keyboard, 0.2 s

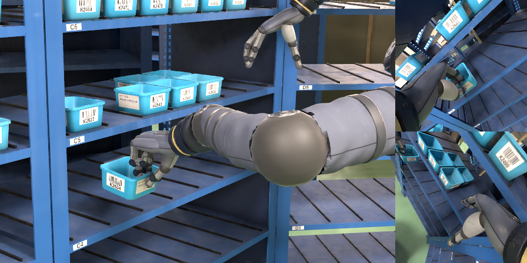R 184 208 1558, 0 100 0, -99 0 14, 96, tips 15 -12 123, 21 106 124, 4 106 125, -13 107 122, -28 104 102. L -90 387 1209, -32 91 25, 66 40 -63, 0, tips 15 -40 124, 23 -55 124, 5 -52 124, -10 -43 56, -22 -41 51. Camera 1263, 0 24 97, 100 -2 0

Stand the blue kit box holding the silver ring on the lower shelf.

L> a26 f26 w20
